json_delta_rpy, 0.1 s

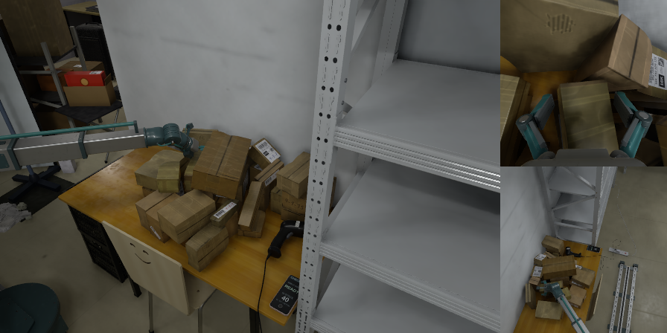R 845 -600 163, 63 -10 -77, 29 -89 35, 96. Base. Camera -162 -1531 1053, 68 45 -58, 54 -84 -3

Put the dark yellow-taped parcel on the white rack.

{"arm": {"position": {"x": -0.8, "y": -0.5, "z": -1.2}, "rotation": {"roll": 1.4, "pitch": 1.3, "yaw": 0.5}}}
